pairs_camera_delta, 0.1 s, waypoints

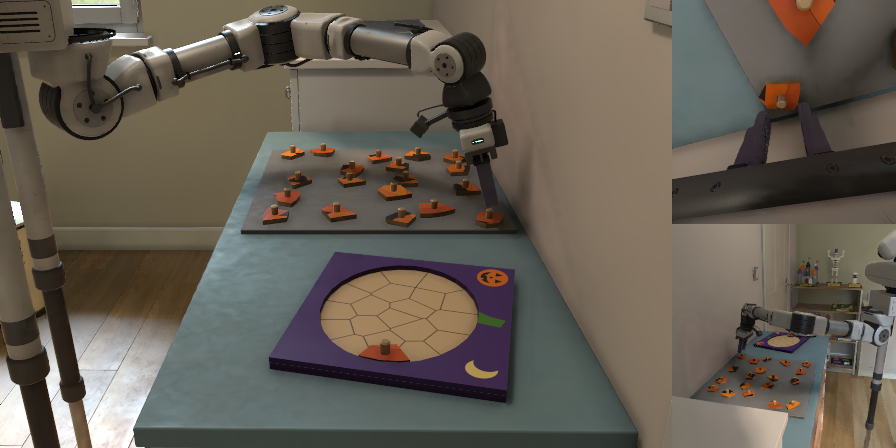R 247 -48 1131, 29 90 33, 11 -38 92, 32. Base. Camera 1229, -1 -92 -38

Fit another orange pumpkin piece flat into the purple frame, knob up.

position x=+0 y=+3 z=+1 | base forward=+0 left=+0 turn_left=+0.0
